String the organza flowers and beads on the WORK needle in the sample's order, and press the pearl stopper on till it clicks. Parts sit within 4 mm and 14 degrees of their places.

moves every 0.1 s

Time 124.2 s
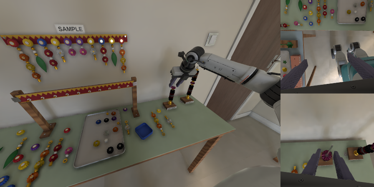C534 R558580397495587550599500510042e609538306 L419536241500600500590500544128e394489173 E474533

R497499459500498500500
R481503461500493500500
R463507469500487500500
R453509477501484500500e496498504
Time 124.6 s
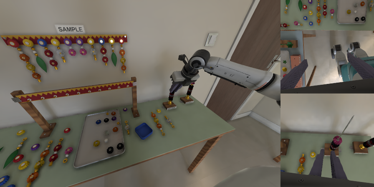C534 R550581380490586550598500521021e615539300 L419536241500600500590500544128e394489173 E474533

R450510482501484501500e491498509
R450511484501484501500e487499513
R450513485501483501500
R450513486501483501500
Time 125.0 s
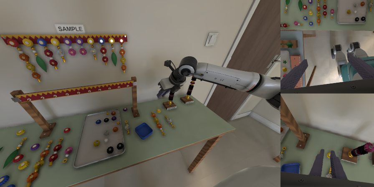C534 R531585373479585548591499542021e610538305 L419535241500600500590500544128e394489173 E474533

R451515485501484501500
R451516485501484501500
R451517485501484501500
R452518486501484502500
